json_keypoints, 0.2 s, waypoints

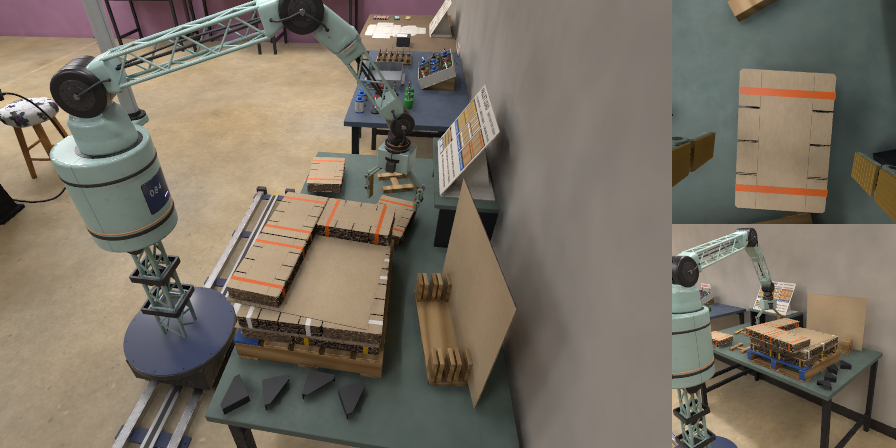R 914 286 126, -1 0 -100, 95 -33 -1, 176. Base. Camera 939 -1007 1055, -15 76 -63, 99 17 -3
{"arm": {"points": [915.9, 286.0, 245.9, 821.8, 318.0, 127.2, 1006.8, 254.1, 124.6]}, "base": [0.0, 0.0, 0.000]}

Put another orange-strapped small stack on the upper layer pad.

{"arm": {"points": [913.6, 284.0, 224.9, 820.2, 311.7, 104.5, 1008.2, 257.6, 105.3]}, "base": [0.1, 0.0, 0.000]}
